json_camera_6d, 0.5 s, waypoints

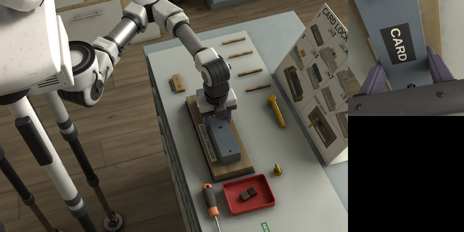R 135 22 1377, 9 63 77, 97 -24 8, 56. Base. Camera 2013, -10 -63 -77
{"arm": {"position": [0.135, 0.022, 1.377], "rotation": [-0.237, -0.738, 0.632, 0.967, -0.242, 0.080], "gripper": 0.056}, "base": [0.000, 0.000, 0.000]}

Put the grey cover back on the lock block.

{"arm": {"position": [0.135, 0.024, 1.379], "rotation": [-0.237, -0.738, 0.632, 0.967, -0.242, 0.080], "gripper": 0.046}, "base": [0.000, 0.000, 0.000]}
